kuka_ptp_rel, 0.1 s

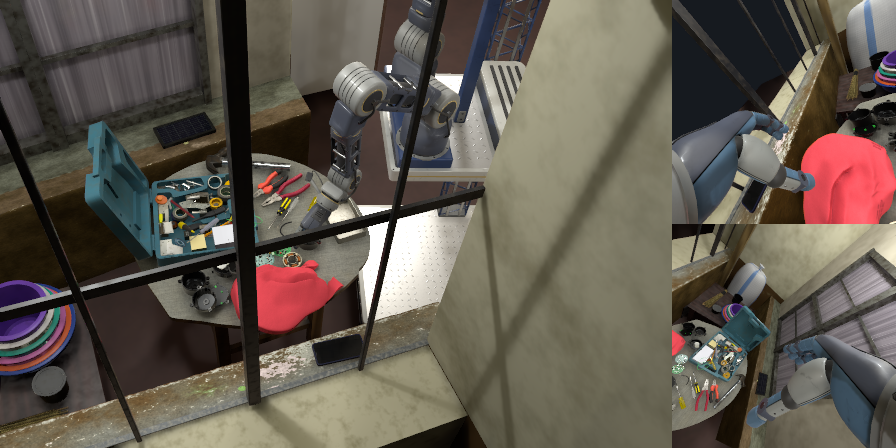R joints -41 -6 1 67 -24 90 36, 501 54 926, 0 0 -100, 100 0 0, 81, tips 13 -10 103, 18 89 104, 3 90 105, -11 90 102. L joints 39 51 4 136 11 -57 20, 570 396 288, 34 1 -94, -43 -89 -17, 63, tips 13 -1 105, 20 -77 106, 5 -77 105, -9 -34 56. Torso joints 606. Camera 642 1551 1801, -9 -62 -78, -100 6 7

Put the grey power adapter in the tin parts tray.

L: PTP_REL {A1 1.26, A2 5.05, A3 0.86, A4 -0.23, A5 -1.09, A6 -5.53, A7 2.93}
L: GRIP(63.6)
